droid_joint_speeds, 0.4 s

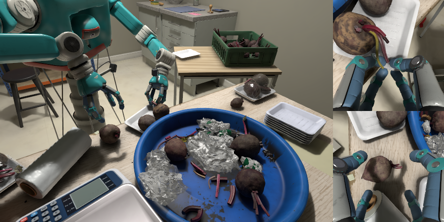R joints 26 91 -37 142 -125 69 -31, 362 -364 837, 42 -3 -91, 12 -99 8, 85, tips 0 -49 123, 49 0 124, 0 49 123, -49 0 123. L joints 56 5 -55 65 -103 52 -90, 451 -157 745, -5 -74 -67, -74 -43 52, 9, tips 0 12 120, 14 0 121, 0 -10 120, -14 0 122. Torso joints 370. Camera 668 -835 1203, -19 80 -57, 97 23 0

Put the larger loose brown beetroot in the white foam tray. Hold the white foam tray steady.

[-0.41, 0.19, -0.05, -0.26, 0.11, -0.89, -0.33, 0.34, 0.000, 0.000, 0.000, 0.000, 0.000, 0.000, 0.000, 0.000, 0.000, 0.000, 0.000, 0.000, 0.00, 0.00, 0.00, 0.00, 0.00, 0.00, 0.00, 0.95, 0.000, 0.000, 0.000, 0.000, 0.000, 0.000, 0.000, 0.000, 0.000, 0.000, 0.000, 0.000, 0.000]
